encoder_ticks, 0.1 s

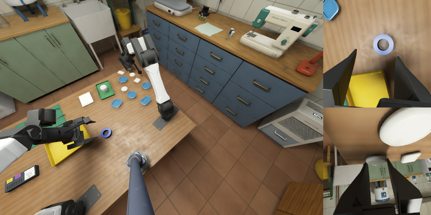R joints -18 40 82 20 71 -23, 590 -429 876, 66 13 -74, -20 98 0, 37. L joints 37 -6 121 45 72 95, 256 35 966, 6 -43 -90, -81 50 -29, 75. Camera -116 -51 1489, 33 -38 -86, -75 -66 0
1844,2498,2984,2276,2853,1789,37,2468,1983,3430,2564,2869,3133,75

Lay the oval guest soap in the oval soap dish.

1844,2498,2980,2284,2853,1789,34,2468,1983,3430,2564,2869,3133,75
